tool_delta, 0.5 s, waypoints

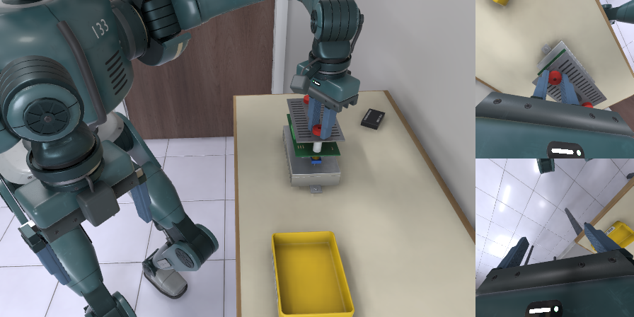R -178 379 279, 0 100 0, 67 0 74, 110. L 146 432 574, 0 100 0, -57 0 82, 23. Base. Camera 1325, -2 66 75, 100 3 0

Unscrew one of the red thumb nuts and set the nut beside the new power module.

R500500500 L500500496500501430494
